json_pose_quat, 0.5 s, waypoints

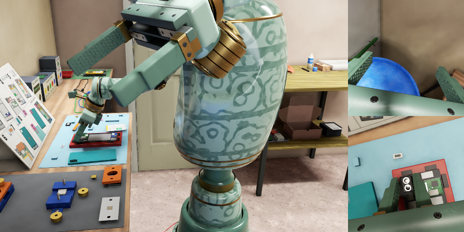R 509 -94 38, 49 8 -87, 16 -99 0, 24. L 203 610 451, 70 52 -50, 61 -79 2, 110. Base. Camera 113 918 531, 4 -93 -37, -100 -4 1
{"right": {"position": [0.509, -0.094, 0.038], "rotation": [0.020, -0.963, -0.077, -0.256], "gripper": 0.024}, "left": {"position": [0.203, 0.610, 0.451], "rotation": [0.151, -0.818, -0.283, -0.478], "gripper": 0.110}, "base": [0.000, 0.000, 0.000]}

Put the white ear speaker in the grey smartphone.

{"right": {"position": [0.555, -0.079, 0.041], "rotation": [0.015, -0.965, -0.058, -0.255], "gripper": 0.029}}
